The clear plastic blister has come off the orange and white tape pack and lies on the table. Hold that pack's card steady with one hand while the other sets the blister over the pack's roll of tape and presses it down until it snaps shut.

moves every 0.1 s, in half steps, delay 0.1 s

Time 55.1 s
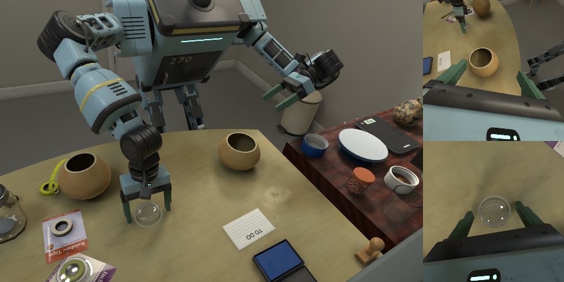C540 R479659357510598482411500454092e420569412 L560615439425560472487529595110e608626517

R500500500500500500460
R500500500500500500460
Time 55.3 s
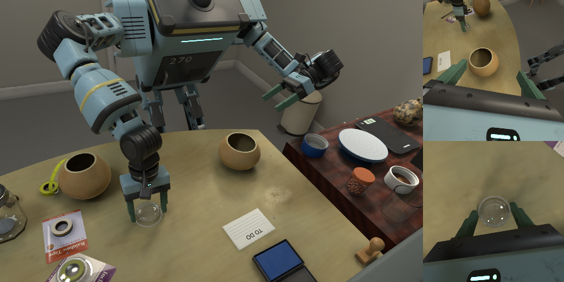C540 R479659357510598482411500454065e420569412 L560615439425560472487529595110e608626517

R498500500500500500490
R500500500500500500490
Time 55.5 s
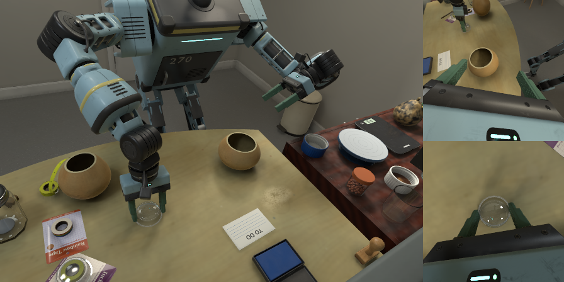C540 R479659357510598482411500454064e420569412 L560615439425560472487529595110e608626517

R500500500500500500490
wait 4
R483490496
R461482490500498500500
